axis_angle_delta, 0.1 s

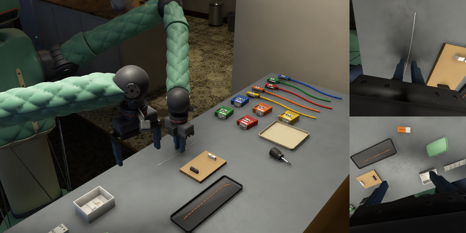R 878 171 243, 0 0 -100, 0 -100 0, 110. L 690 449 25, 0 0 -100, 99 13 0, 18. Camera 1558 -183 807, -70 50 -51, 59 80 -3

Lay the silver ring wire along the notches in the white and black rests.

right position: 0.0 0.0 0.0; rotation: 0.75 -0.65 0.08 0.1
left position: 0.0 0.0 -0.1
